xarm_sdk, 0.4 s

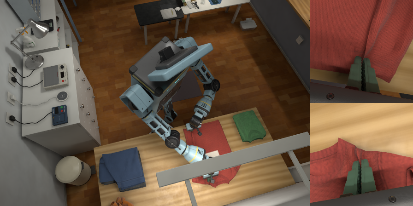R 650 -231 797, 35 -23 -91, -58 -82 -1, 3. L 323 -7 794, 0 -1 -100, -58 -81 1, 3. Base. Camera 460 -603 2414, -29 33 -90, 76 65 -1
right.set_servo_cartesian([649.9, -231.0, 797.2, -179.3, -24.8, -35.5])
right.set_gripper_position(26)
left.set_servo_cartesian([322.8, -6.8, 794.4, 179.6, -0.2, -35.7])
left.set_gripper_position(25)
base.move(0.0, 0.0, 0.0)

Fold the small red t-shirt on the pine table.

right.set_servo_cartesian([652.3, -226.4, 800.7, -178.6, -24.7, -35.8])
right.set_gripper_position(40)
left.set_servo_cartesian([326.7, -0.5, 797.9, 180.8, -0.2, -35.7])
left.set_gripper_position(34)
base.move(0.0, 0.2, 0.0)
